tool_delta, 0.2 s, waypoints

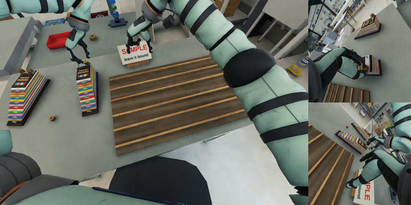R -64 272 380, 0 100 0, -100 0 -1, 50, tips 13 -3 104, 12 82 105, 5 36 62. L -316 318 403, 1 100 0, 65 0 76, 23, tips 12 -22 104, 20 -57 106, 6 -57 105. Base. Head 9 49. Camera 424, -3 87 49, 100 3 0

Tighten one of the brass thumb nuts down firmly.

R500500500500500500499t499501500i500500500m500501499 L502500500500500449499t500500500i500500500m500500500
